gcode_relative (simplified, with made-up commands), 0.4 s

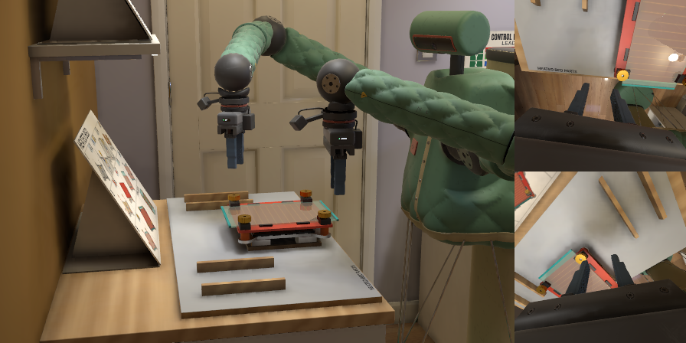R 706 250 155, 0 0 -100, -42 -91 0, 40. L 530 521 156, 0 0 -100, -11 -99 0, 40. Base. Camera 872 1803 501, -13 -96 -23, -99 14 -1

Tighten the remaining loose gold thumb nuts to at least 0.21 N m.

T1 G91 G1 X-6.0 Y-32.5 Z24.6
T2 G91 G1 X-7.6 Y32.1 Z24.5
